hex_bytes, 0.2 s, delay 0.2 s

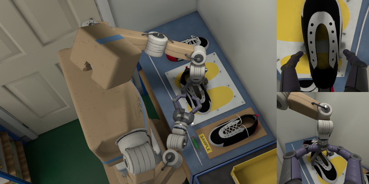R 57 1408 616, 29 8 95, 96 -1 -29, 23, tips 0 -20 130, 0 20 131. L 93 1617 746, -3 100 7, -93 0 -36, 114, tips 0 66 146, 0 -65 147. Base. Camera 1660, -11 90 41, 99 12 0

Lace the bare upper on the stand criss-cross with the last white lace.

7FF8047FC800800800CFC8008008008008008007E380F6AE80080080017C800800800800800800800800800
